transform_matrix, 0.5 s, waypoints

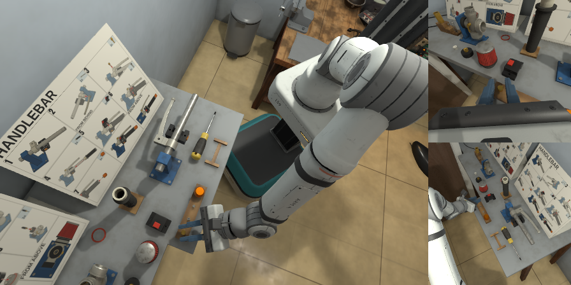R 672 169 52, 75 -31 -58, -37 -93 2, 21. Camera 685 174 745, -30 -26 -92, -85 52 13
matrix: 0.549 -0.371 0.749 0.672 -0.198 -0.928 -0.314 0.169 0.812 0.024 -0.583 0.052; gripper: 0.021

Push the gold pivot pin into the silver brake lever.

matrix: 0.580 -0.345 0.738 0.657 -0.179 -0.938 -0.298 0.169 0.795 0.041 -0.605 0.079
